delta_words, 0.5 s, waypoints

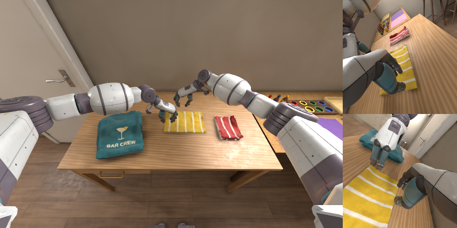R 81 636 653, -6 100 0, -100 -6 7, 33, tips 21 31 153, 30 85 154, 6 85 154. L -24 650 518, -4 100 -1, -98 -4 -20, 33, tips 21 -31 153, 30 -84 155, 6 -84 154. Base. Head 0 49. Camera 1546, 0 75 66, 100 0 0

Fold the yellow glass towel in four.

R left 91 down 43 near 7 ccw 1 tipright 3 close 1t500500500i500500500m500500500 L right 3 down 41 near 12 cw 11 tipright 2 close 1t500500500i500500500m500500500 B500500500
